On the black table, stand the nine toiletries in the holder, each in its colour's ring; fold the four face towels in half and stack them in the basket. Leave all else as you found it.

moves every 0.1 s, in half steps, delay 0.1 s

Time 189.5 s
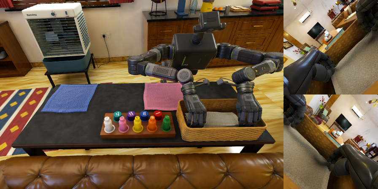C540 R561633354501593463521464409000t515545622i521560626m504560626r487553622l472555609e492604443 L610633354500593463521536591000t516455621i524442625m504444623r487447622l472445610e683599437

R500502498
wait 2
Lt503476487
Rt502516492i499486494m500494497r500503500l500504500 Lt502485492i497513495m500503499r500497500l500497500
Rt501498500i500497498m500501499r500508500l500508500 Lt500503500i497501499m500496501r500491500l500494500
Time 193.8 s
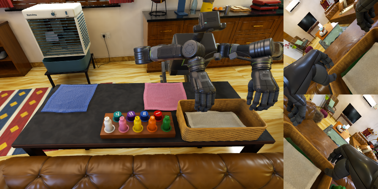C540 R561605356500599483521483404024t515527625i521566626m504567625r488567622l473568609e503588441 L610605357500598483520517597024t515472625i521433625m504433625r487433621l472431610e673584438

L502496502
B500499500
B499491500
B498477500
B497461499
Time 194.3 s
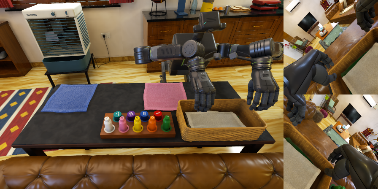C540 R561605356499599483521483404024t515527625i521566626m504567625r488567622l473568609e501588441 L610605357500598483520517596024t515472625i521433625m504433625r487433621l472431610e672584438

B496450499
B496445499
B496445499
R506498503 B496453499
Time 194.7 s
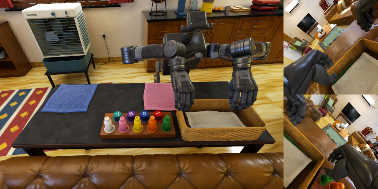C540 R540605358500598483521483404024t515527625i521566626m504567625r488567622l473568609e481588442 L589605358500598483520517596024t515472625i521433625m504433625r487433621l472431610e652584439

B497467499
L508498503 B499483500
hold
hold
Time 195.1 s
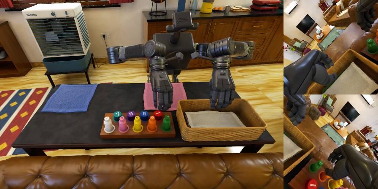C540 R523605359500598483521483404024t515527625i521566626m504567625r488567622l473568609e466588443 L572605359501598482520517596024t515472625i521433625m504433625r487433621l472431610e637584440

hold
hold
hold
hold
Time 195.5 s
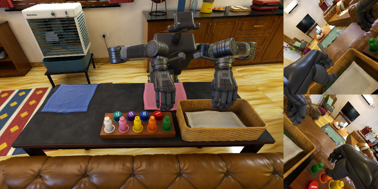C540 R525605359500598483521483404024t515527625i521566626m504567625r488567622l473568609e467588443 L574605359500598483520517596024t515472625i521433625m504433625r487433621l472431610e638584440

hold
R502498504 L502498504t500501500r500499500l500499500
R499498512t500499500i500502500m500501500r500502500l500502500 L499498512t500502500i500499500m500499500l500498500
R494496522t500498500m500502500l500503500 L496496522t500503500i500498500m500498500r500497500l500497500
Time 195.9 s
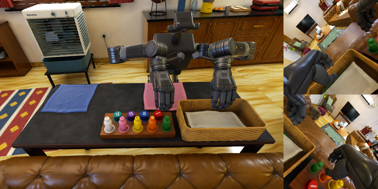C540 R525605359500599483521483404024t515527625i521566626m504567625r488567622l473568609e466588444 L574605359500598483520517596024t515473625i521433625m504433625r487433621l472431610e637584440

R491496531t500497500i500503500r500502500 L491496533r500498500
R488496541502500500500r500502500 L490496543502500500500t500502500i500498500m500497500r500498500l500498500
R485498555504500500500t500498500i500502500m500502500r500502500l500502500 L487498553504498500500t500502500i500498500r500498500
R482496565506502501500r500502500 L484498563506498501500t500502500i500498500m500498500r500498500l500498500
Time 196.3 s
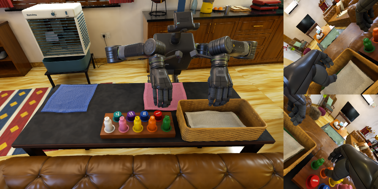C540 R523605364500599483521483404029t515525625i521569626m504569625r488569622l473571609e462588446 L572605365500598483520517596029t515475625i521431625m504431625r487430621l472428610e640583441

R479496576510502499500t500498500i500502500m500502500r500502500l500503500 L479498576510498501500t500502500i500498500m500498500r500498500e505486509
R476496584512502499500l500502500 L476496586512498499500t500503500i500498500m500498500r500498500l500497500e503482510
R474498590514502499500t500497500i500503500m500503500r500502500l500502500 L476496592514498499500i500498500m500498500r500498500e501480510
R472498592514502501500t500498500i500501500m500502500 L476500592514498499500t500502500i500498500m500498500r500498500l500498500
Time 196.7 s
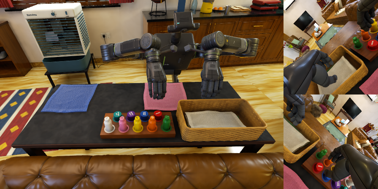C540 R519605379500599488520489403033t515523625i521571626m504571625r487572622l473574609e454588452 L568605379500599488519512598034t515478625i521429625m504428625r487428621l472426610e642581443

R474496594514502501500t500497500i500502500m500503500r500503500l500502500 L476498594514496501500t500502500i500498500m500498500r500498500l500498500
R476504594514502499500m500501500r500502500 L476506594512498501500t500502500i500498500m500498500r500498500l500498500
R478516590510500499500t500497500i500503500m500502500r500503500l500503500 L478516590510498501500t500502500i500498500m500498500r500498500l500498500e498492504
R480528589506500501500i500502500r500501500l500502500 L482530587e502494504
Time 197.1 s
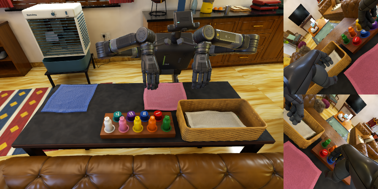C540 R514605397500600497518497402039t515520625i521573626m504574625r487574622l473576609e446588459 L563605398500600497517503599039t514480624i521426625m504426625r487425622l472423610e642578445

R485548577m500502500r500501500 L487548577e506504501
R492562568502500500500e465526537 L492562568502500500500e505514494
R497576554 L497576554t501501500e509524491
R500578544 L500580544
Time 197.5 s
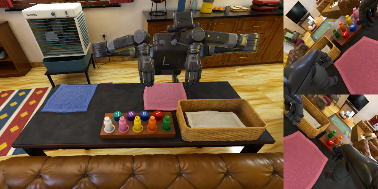C540 R510614413500600499518499402042t515518625i521575626m504576626r487576622l473578609e437593467 L560614413500600499516501599042t514481624i521425625m504424625r487424622l472422610e643578445

R501578530 L501578530
R502568518 L502568518
R503558510e491520507 L501556510
R501548506 L501548506
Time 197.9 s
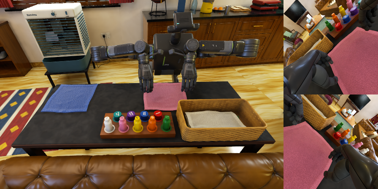C540 R510630419500600500518500402043t515518625i521575626m504576626r487576622l473578609e433600471 L560630420500600500516500599042t515482624i521425625m504424625r487424622l472422610e644583443

R502534502 L502536502
R502526502 L502528502
R502512502 L502512500
R502502502 L502502502
